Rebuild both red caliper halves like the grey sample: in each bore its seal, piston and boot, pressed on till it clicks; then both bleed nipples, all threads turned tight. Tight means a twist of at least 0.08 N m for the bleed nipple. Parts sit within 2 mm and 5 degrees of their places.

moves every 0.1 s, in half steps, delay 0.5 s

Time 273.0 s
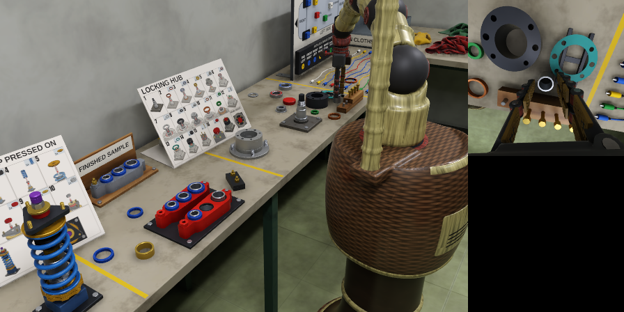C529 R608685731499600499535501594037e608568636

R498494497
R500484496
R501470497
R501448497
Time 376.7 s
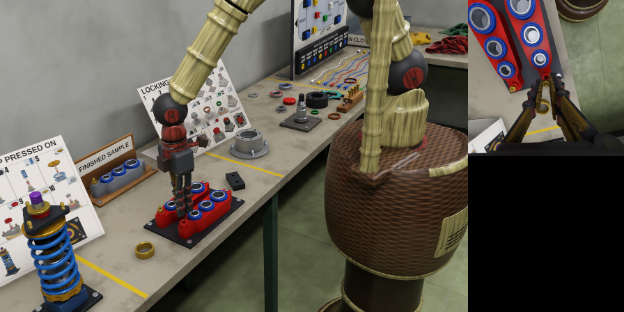C529 R459671497499600500577501437012e529525512

R503496501502396499500
R503496501503396501500
R503496498501398502500
R504496500500398500500
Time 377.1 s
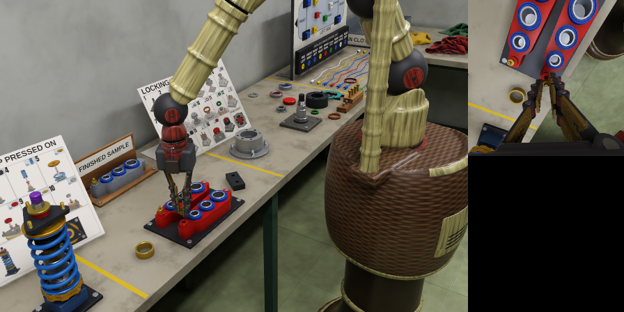C529 R459672497498600500600502508012e530525512

R503496501500396500500
R503498501500404500500
R503500501500440500500
R503502501500478500500
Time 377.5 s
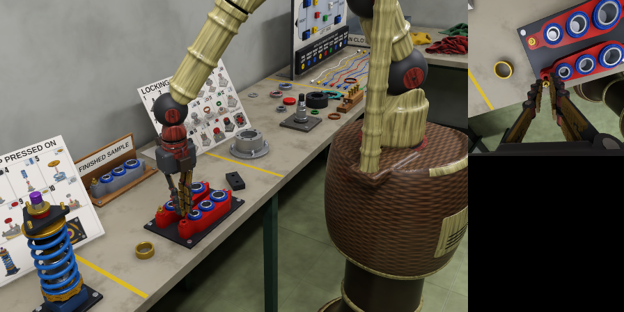C529 R459672496498600500565501576012e530525512

hold
hold
hold
R503508498
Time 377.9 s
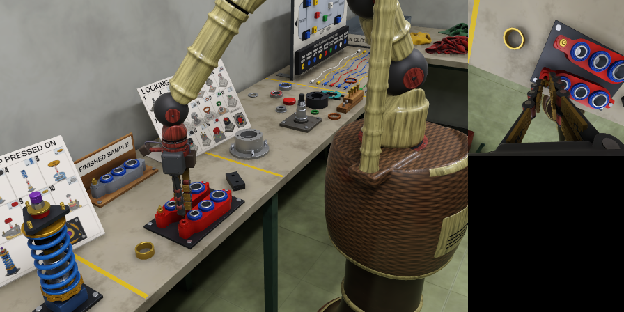C529 R459672497499600500506500600012e529525513

R503518498
R502518499
R500512500
R503506501
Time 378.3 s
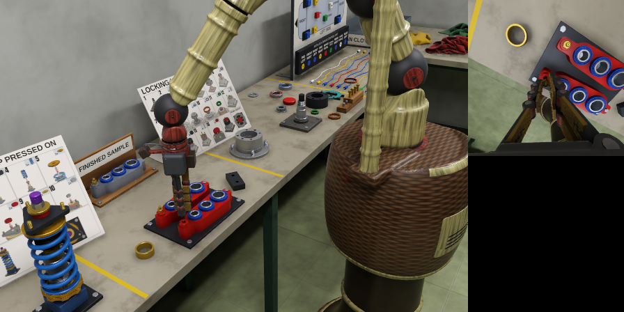C529 R459672497499600500505500600012e529525513

R504502500
R504500500
R504500500
hold
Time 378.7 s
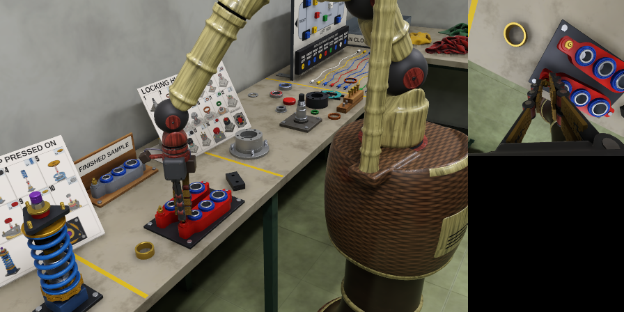C529 R458677496499600500505500600012e527528512

R504500500500506500500
R504500500500542500500
R504500500500580500500
R504500500500600500500
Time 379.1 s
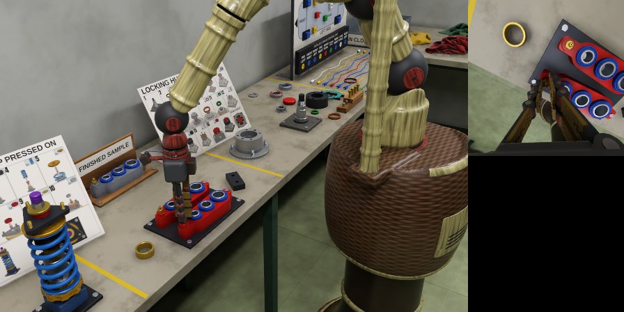C529 R458677496499600500505500600012e527528512

R504500500500604500500
R504500500498604501500
R504500500498602501500
R504500500498602501500
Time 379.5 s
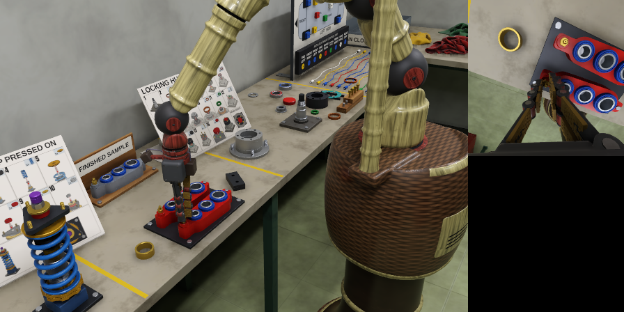C529 R458677497499600500534500594012e527528512

R504500500499604498500
R504500500497604499500
R504500500498604501500
R503500498500604500500
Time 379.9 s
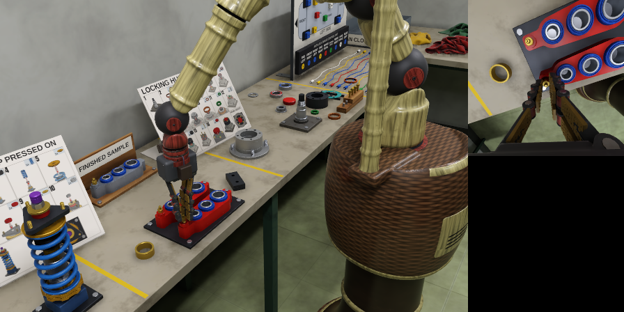C529 R458677497498600500590502543012e527528512

R503500498500604500500
R503500498498604501500
R503500498498604501500
R503500498498602501500
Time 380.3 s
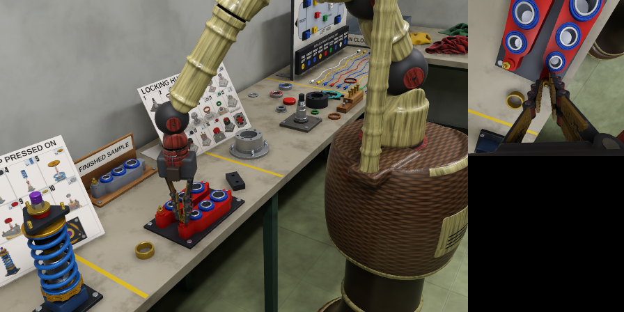C529 R459677497498600500595502468012e527528512

R502500499498602501500
R502500499498604501500
R502500499498604501500
R502500499498604501500
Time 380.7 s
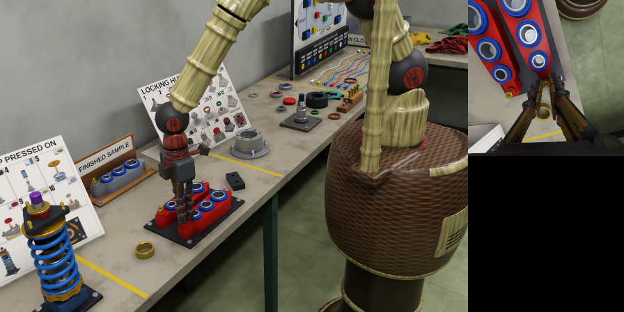C529 R459677497498600500546501411012e527528512

R502500499498604501500
R502500499498604501500
R502500499498602501500
R502500499498602501500
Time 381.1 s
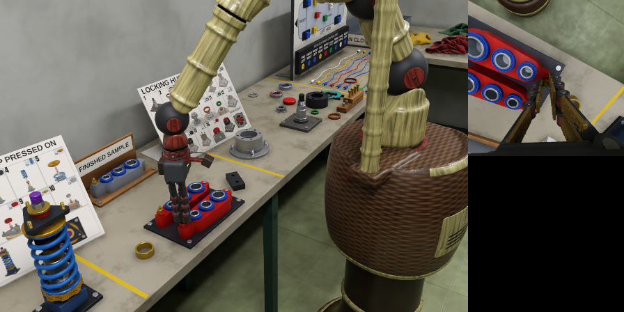C529 R459677496499600501471500404012e527528512

R503500501498604501500
R503500501498604501500
R503498501499604503500
R503498501499604503500
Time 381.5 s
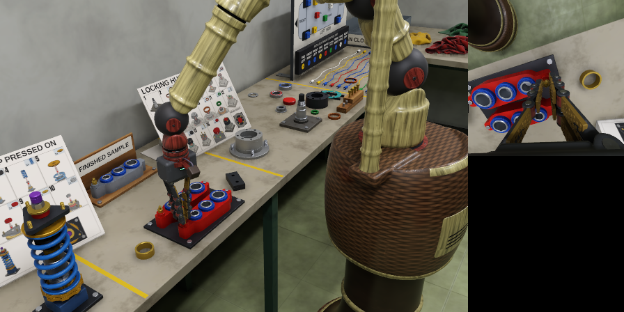C529 R459677496499600501413500451012e527529512

R503498501498604501500
R503498501500602500500
R503498501500594500500
R503498501500560500500
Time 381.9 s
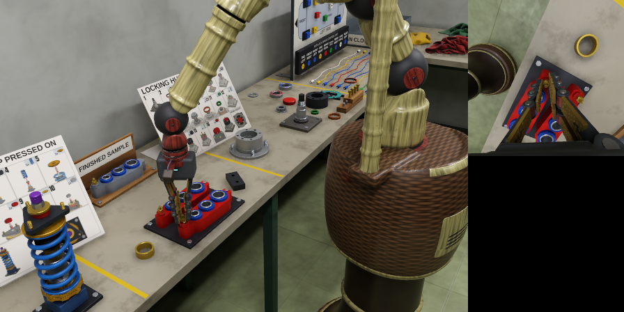C529 R459677496499600500404499526012e527529512

R503498501500522500500
hold
hold
R503498501500500500510
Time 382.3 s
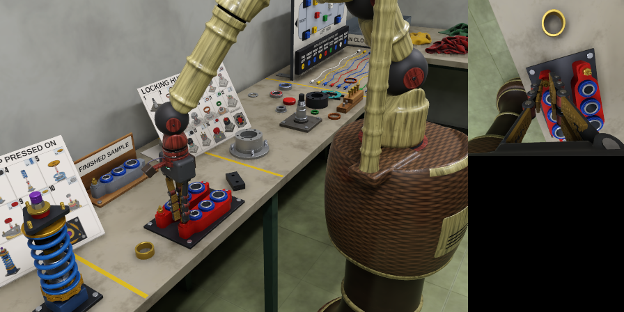C529 R458677496499600500448499585012e527529512

hold
hold
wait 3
R503498498
R503502498
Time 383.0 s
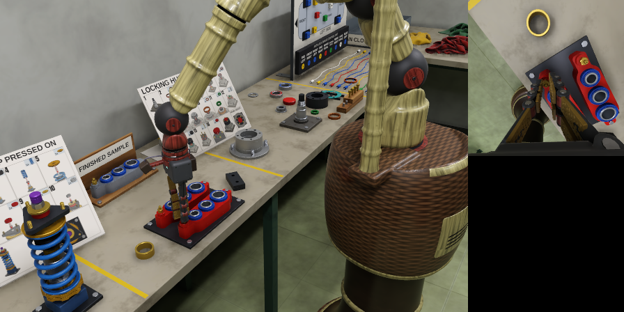C529 R458677496499600500456499590012e527529512

R503502501500476500500
R503498501500432500500
R502496499500402500500
R502496499500394500500
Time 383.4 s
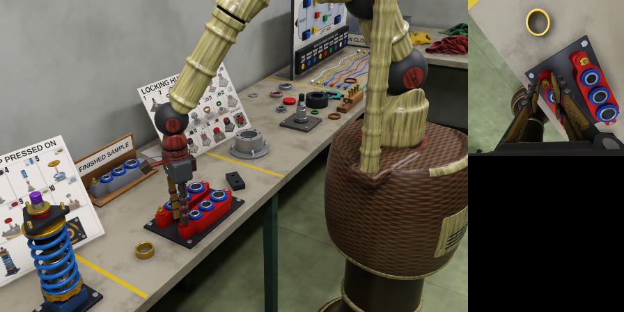C529 R458678497499600500456499590023e527529512

R503496501500394500500
R504496500501394502500
R504496500501394502500
R503496501500392500500
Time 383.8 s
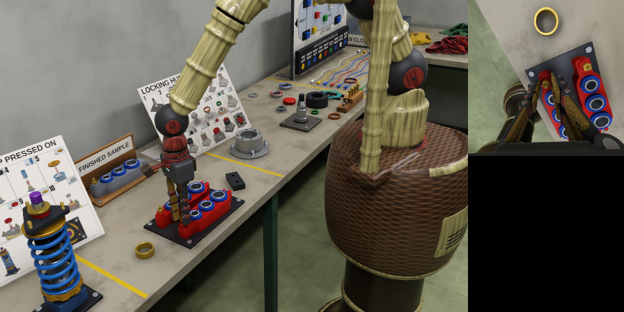C529 R458679496499600500429499571023e527529512

R502496499502392499500
R502496499502394499500
R503496501500394500500
R503496501500394500500
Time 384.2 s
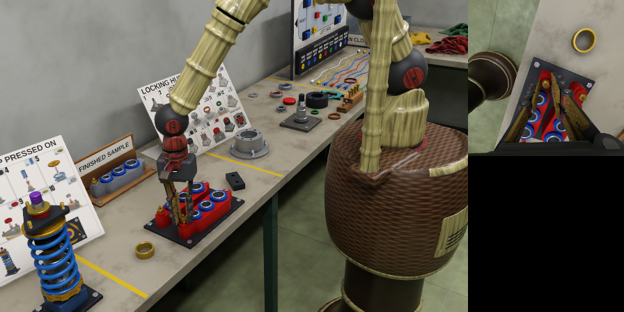C529 R459679496498600500400498498023e527529512

R504496500500394500500
R503496501500392500500
R503498501501392502500
R503498501501394502500
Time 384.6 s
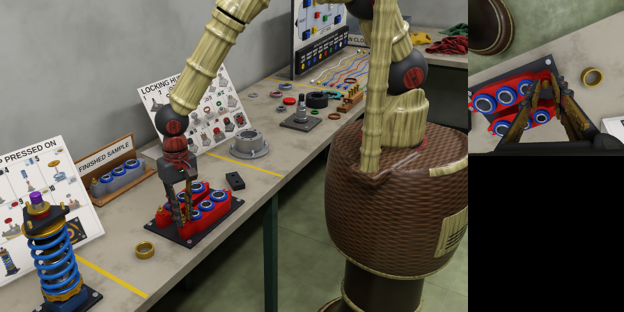C529 R458679496499600500432499427023e527529512

R503496498502394499500
R502496499502394499500
R503496501500392500500
R503496501500392500500
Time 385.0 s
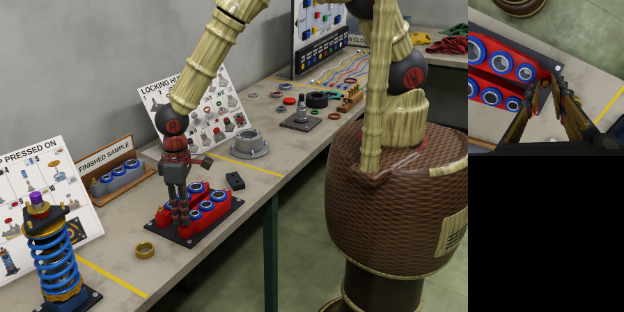C529 R459678496499600500506500400023e527529512

R503496501501394502500
R503496501501394502500
R503496501500394500500
R502496499500394500500
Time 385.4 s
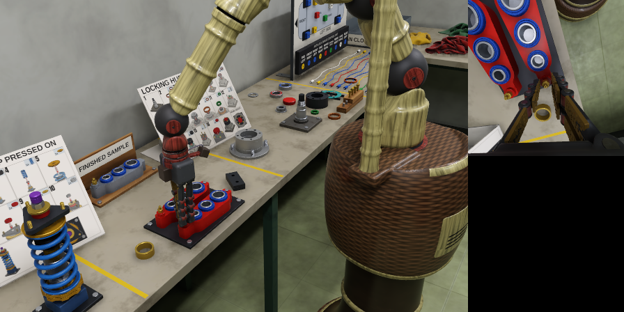C529 R459679496499600500576501435023e527529512

R502498499500392500500
R503496501501392502500
R503496501501418502500
R504496500500460500500
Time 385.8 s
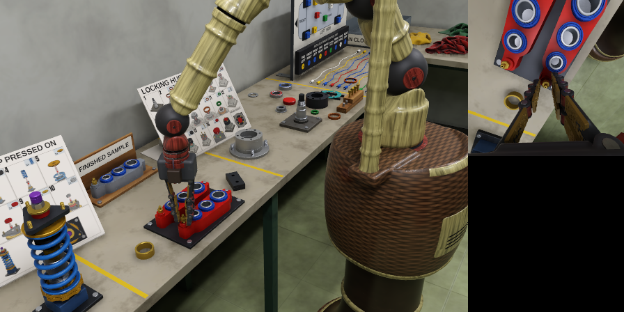C529 R459679497499600500600501510023e527529512

hold
hold
R502496499501502502485
Re482502494
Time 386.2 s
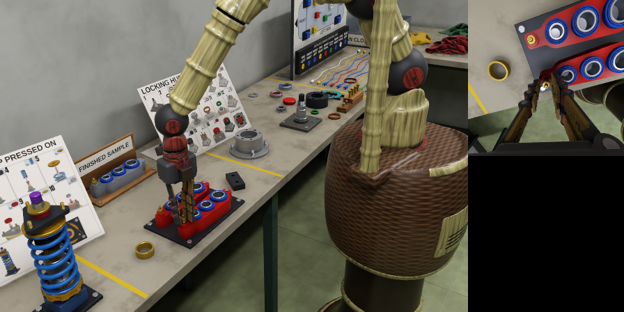C529 R458679497499600500564501577023e527529512

R503496501500500500500
hold
hold
hold
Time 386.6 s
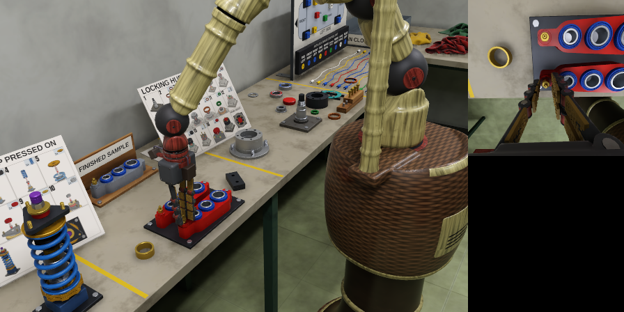C529 R459679497499600500556501583023e527529512

R504496500
hold
R504496500500500500494
hold
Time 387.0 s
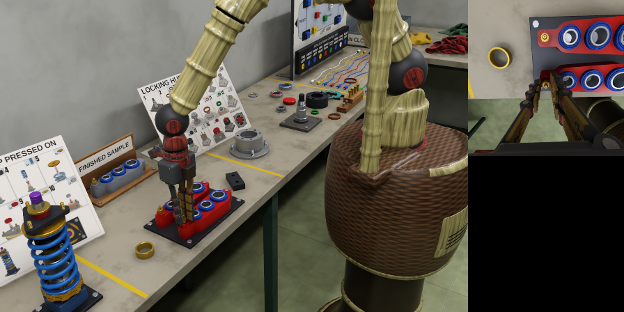C529 R458679497499600500556501583014e526529512

R504496500500524500500
R504496500500566500500
R504496500500596500500
R504496500500608500500
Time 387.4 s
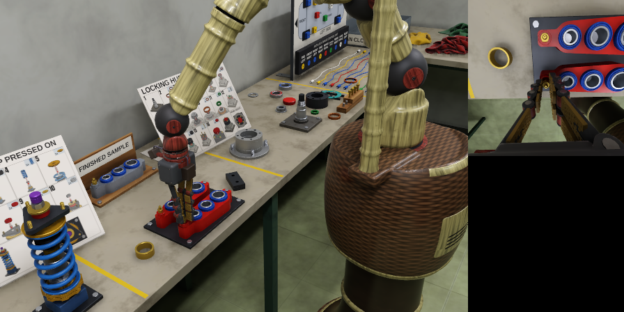C529 R458679497499600500556501583012e526529512

R504496500498608501500
R504496500498608501500
R504496500497608499500
R504496500497608499500
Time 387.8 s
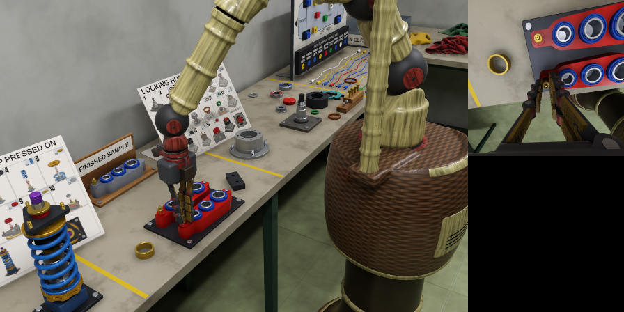C529 R458679497498600500579501561012e526529512

R503496498500608500500
R503496498500608500500
R503496498498608501500
R503496498498608501500
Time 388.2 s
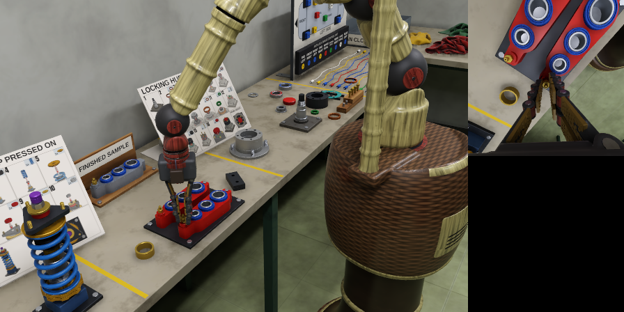C529 R459679497498600500599502485012e526529512

R503496498498608501500
R503496498498608501500
R503494498498608501500
R502494499497608499500
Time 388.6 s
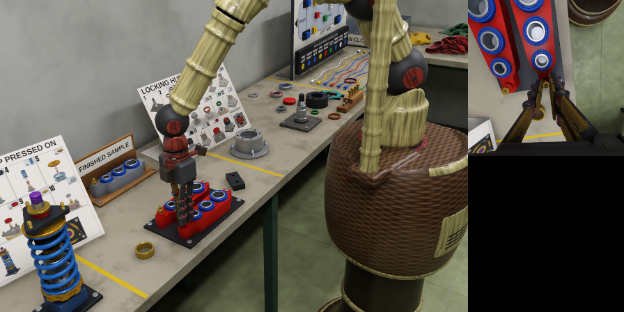C529 R459679497499600500558501418012e527529512

R502494499498608501500
R502494499498608501500
R502494499498606501500
R502494499498606501500
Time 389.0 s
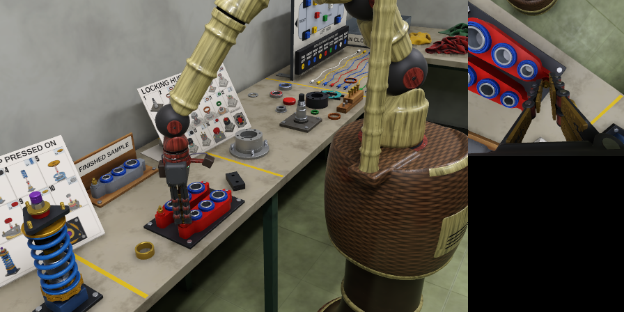C529 R459679496498600501481500402012e527529511

R502494499498606501500
R503494501498608501500
R503494501499608503500
R502494499501606502500
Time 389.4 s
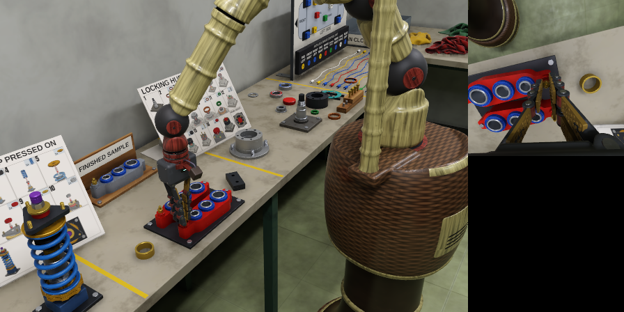C529 R459679496499600500416499446012e526529512

R503494501500606500500
R503494501498608501500
R503494501500584500500
R503494501500540500500
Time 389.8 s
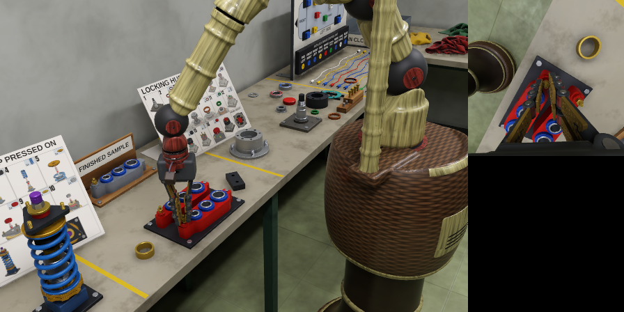C529 R459679496499600500403499523012e527529512

hold
hold
R503494501500500500510
hold
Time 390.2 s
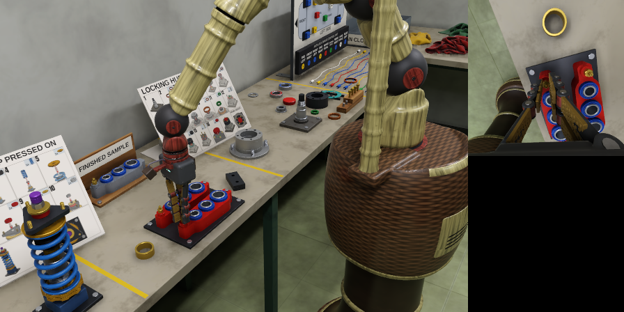C529 R458679496499600500448499585012e527529512

hold
hold
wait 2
R503498498500492500500
R503498498500456500500
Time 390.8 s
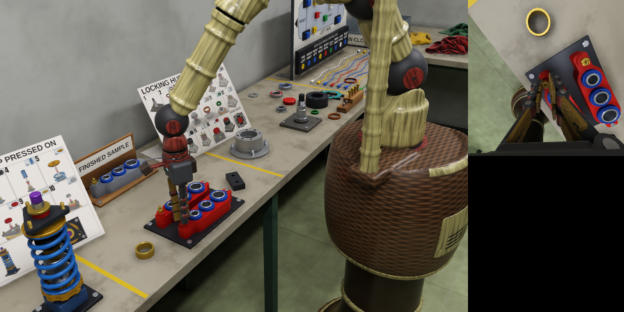C529 R458679496499600500456500590012e527529512

R504496500501416502500
R503496501501398502500
R503496501500394500500
R502498499502394499500
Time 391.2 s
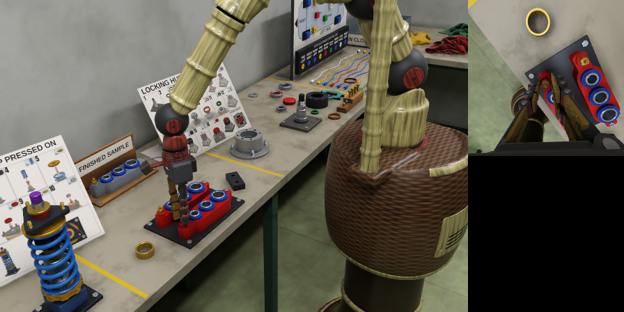C529 R458679497499600500456500590022e527529512

R502496499502394499500
R504496500500394500500
R503496501500394500500
R503496501500394500500
